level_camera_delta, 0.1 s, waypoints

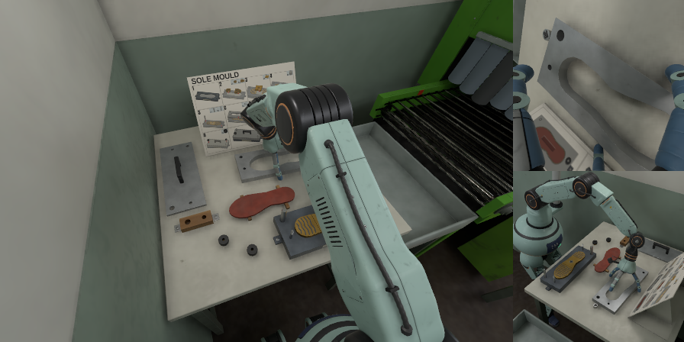R 111 646 625, 45 88 14, -85 47 -23, 142, tips 0 -99 136, 86 50 135, -86 50 135. Base. Head -19 50. Camera 1526, 0 76 65, 100 0 0

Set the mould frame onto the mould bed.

R500494500i500500500m500500500 B499500500 E500499
